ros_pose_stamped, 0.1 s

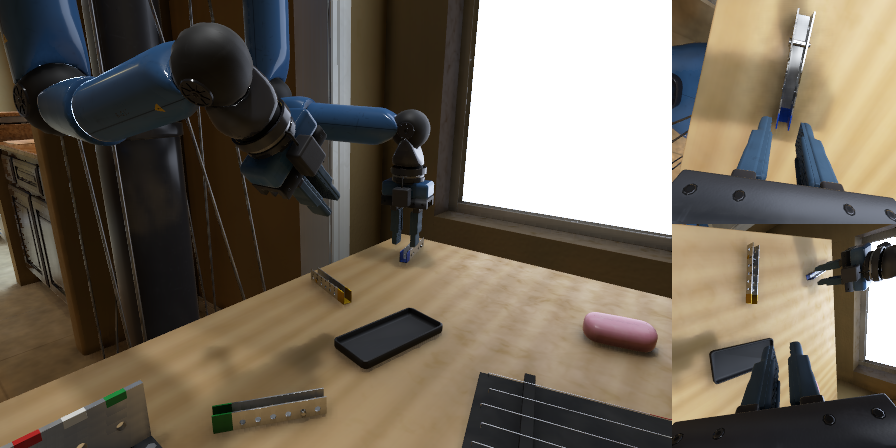R 425 -27 203, 0 71 -71, 0 71 71, 15. L 368 297 51, 0 0 -100, 98 19 0, 28. Base. Camera 785 -437 332, -61 74 -29, 77 64 0
right_pose: {position: {x: 0.4251, y: -0.0268, z: 0.2032}, orientation: {x: 0.000, y: -0.924, z: -0.381, w: 0.001}}
right_gripper: {position: 0.0153}
left_pose: {position: {x: 0.3680, y: 0.2972, z: 0.0509}, orientation: {x: 0.636, y: 0.772, z: 0.001, w: 0.000}}
left_gripper: {position: 0.0280}
base: {forward: 0.0000, left: 0.0000, turn_left: 0.000}

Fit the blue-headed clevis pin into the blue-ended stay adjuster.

right_pose: {position: {x: 0.4255, y: -0.0267, z: 0.2030}, orientation: {x: 0.000, y: -0.924, z: -0.381, w: 0.001}}
left_pose: {position: {x: 0.3673, y: 0.2974, z: 0.0309}, orientation: {x: 0.635, y: 0.772, z: 0.002, w: 0.000}}
base: {forward: -0.0001, left: 0.0000, turn_left: 0.000}
